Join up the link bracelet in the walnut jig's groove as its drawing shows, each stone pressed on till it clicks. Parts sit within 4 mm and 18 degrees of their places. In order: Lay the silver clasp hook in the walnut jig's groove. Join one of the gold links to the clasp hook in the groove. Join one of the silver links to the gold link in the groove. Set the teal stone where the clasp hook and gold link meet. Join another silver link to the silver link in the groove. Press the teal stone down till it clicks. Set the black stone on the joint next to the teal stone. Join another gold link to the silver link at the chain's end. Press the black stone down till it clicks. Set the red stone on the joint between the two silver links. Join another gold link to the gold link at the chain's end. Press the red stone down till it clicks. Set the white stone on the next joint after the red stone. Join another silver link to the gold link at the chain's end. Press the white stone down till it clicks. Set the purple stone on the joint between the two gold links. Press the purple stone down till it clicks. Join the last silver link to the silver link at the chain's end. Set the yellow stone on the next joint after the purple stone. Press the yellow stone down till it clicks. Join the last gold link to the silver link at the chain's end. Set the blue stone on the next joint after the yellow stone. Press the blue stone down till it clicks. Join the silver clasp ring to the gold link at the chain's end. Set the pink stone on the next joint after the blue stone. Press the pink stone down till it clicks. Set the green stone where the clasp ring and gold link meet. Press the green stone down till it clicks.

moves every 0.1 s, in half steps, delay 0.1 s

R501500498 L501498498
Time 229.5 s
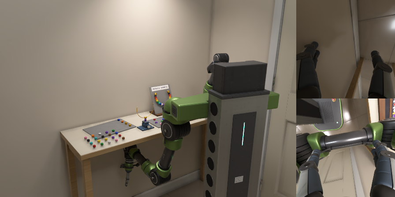C516 R623619661500600500469500595126t500425646i512574647m488574647e606644702 L457774685470588538524545414126t500575645i512426647m488426647e519726609

L503498497503500503500
L505498491506500505500
L516498474509500508500
L531498453510500506500
L550498425506506505500
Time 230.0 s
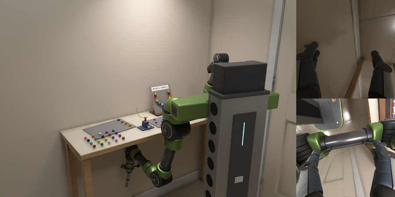C516 R622619661500600499469501595126t500425646i512574647m488574647e606644702 L459774683468585541522549416126t500575645i512426647m488426647e521727606

L565496401502514504500
L573494384493528505500
L580494376483542504500
L582494373475556505500
L582494373468564507500
